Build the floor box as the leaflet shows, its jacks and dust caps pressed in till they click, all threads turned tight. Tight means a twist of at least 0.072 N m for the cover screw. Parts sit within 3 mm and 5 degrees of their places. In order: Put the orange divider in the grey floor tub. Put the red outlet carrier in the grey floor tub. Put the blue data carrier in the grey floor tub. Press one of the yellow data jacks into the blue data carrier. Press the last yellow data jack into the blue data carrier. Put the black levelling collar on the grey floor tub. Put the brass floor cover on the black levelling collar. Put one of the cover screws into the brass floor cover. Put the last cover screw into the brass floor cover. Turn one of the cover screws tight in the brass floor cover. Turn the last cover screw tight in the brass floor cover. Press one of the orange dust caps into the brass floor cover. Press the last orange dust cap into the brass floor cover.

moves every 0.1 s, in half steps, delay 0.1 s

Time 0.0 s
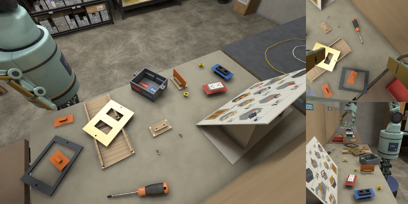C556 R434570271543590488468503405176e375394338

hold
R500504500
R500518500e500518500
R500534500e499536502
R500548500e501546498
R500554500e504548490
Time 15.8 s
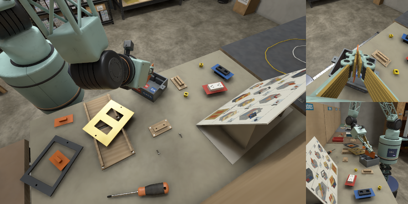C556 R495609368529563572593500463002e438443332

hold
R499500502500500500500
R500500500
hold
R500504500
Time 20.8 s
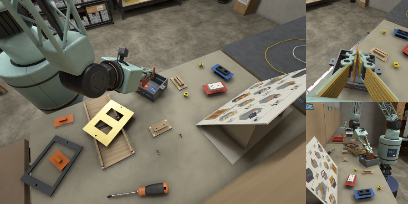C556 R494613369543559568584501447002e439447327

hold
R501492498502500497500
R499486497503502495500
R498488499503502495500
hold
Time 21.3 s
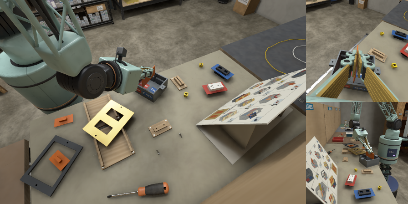C556 R494611368544557569584500446002e438447326

hold
hold
R501502498500502500500
R503502499499508502500
R503502499499510502500
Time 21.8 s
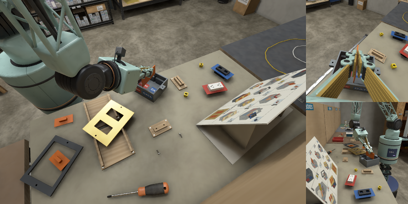C556 R494611368546557568583500445002e438447325

R500502500
R500506500
R500508500
R500510500
R500512500
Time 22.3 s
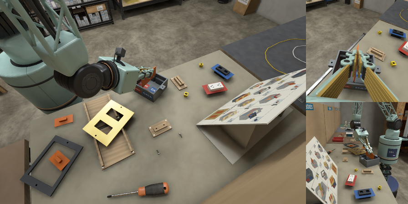C556 R494612368548557567581500442002e438447325

R500512500
R500510500
R500510500
R500512500
R500512500
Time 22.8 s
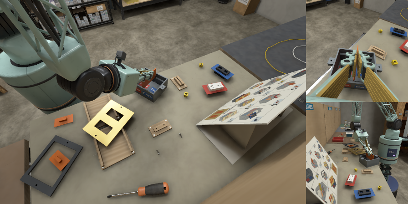C556 R494615368548557567581500442002e440450324

R500512500
R500512500
R500512500
R500510500
R500510500
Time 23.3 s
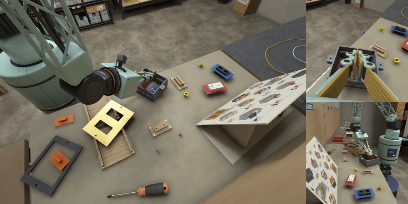C556 R494619368548557567581500442002e442453322

R500510500
R500512500
R500512500
R500512500
R500512500
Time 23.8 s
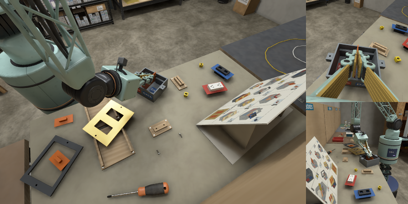C556 R494622368548557567581500442002e444455320

R500512500
R500510500
R500510500
R500508500
hold
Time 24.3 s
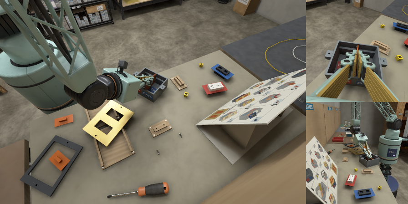C556 R494624368548557567581500442002e446458319

hold
R502502501499500502510
R502502501499500502507
hold
hold
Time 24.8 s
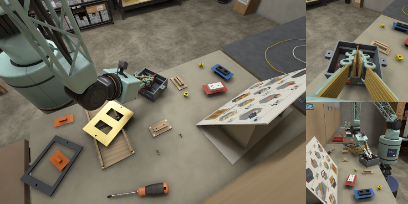C556 R494625368547557567581500442010e446459318

hold
hold
R500492500
R500478500
R497458501
R500434500
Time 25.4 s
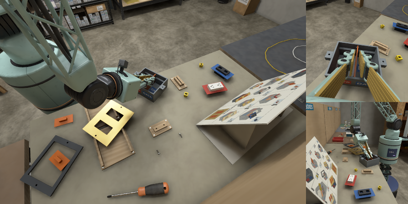C556 R494623368547557567581500442013e445457320

R513432501493484493500
R533450504479454480500
R555476503471434471500
R566490503468426468500
R572498502466426467540
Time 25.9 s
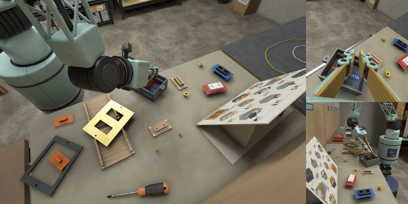C556 R501609369535562570593483468013e440445332

R573500503466426467540
R573502503466428467540
R574502501465428469540
R574502501464428471540
R574502501463428473535
